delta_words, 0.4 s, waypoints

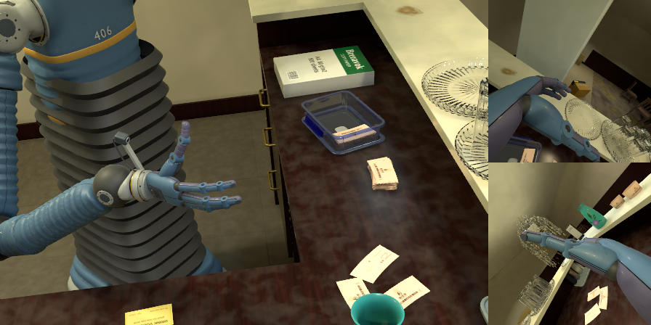R -119 678 1023, 94 -17 31, 31 -2 -95, 99, tips 115 32 100, 25 135 133, 5 158 130, -13 136 132. L 204 498 1547, 57 34 -75, -76 -13 -64, 116, tips 15 27 139, 23 -111 142, 6 -111 142, -11 -111 137. Camera 1755, -6 55 83, 99 11 0

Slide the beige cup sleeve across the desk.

R right 58 down 66 away 3 tipnear 24 cw 3 tipleft 9 close 7t512507480i500500500m500499500r500500500 L right 0
